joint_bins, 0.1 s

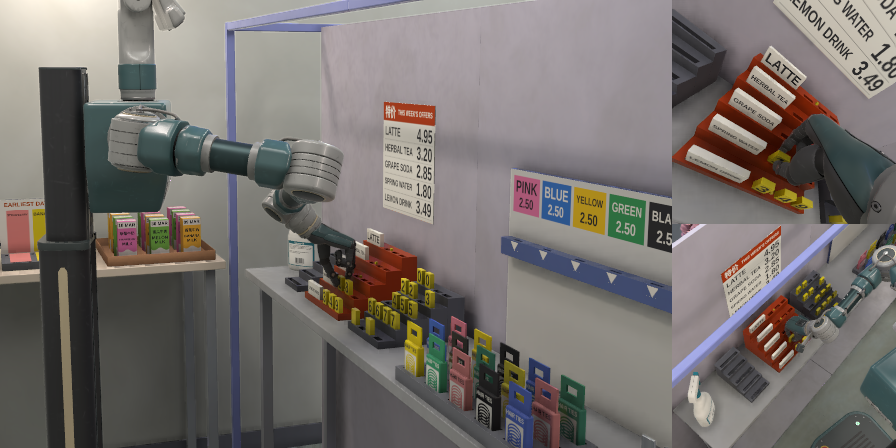R joints 83 22 -110 119 26 -79 102, 474 63 67, 15 2 -99, 98 16 15, 2, tips 15 35 125, 16 59 126, 6 45 63, -10 42 56, -22 42 51. Torso joints 623. Base. Camera 218 -1996 519, 12 98 -16, 99 -12 0

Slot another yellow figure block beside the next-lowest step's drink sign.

127 128 127 129 125 126 129 21 128 124 128 127 132 128 128 128 129 128 128 129 128 128 128 128 128 128 128
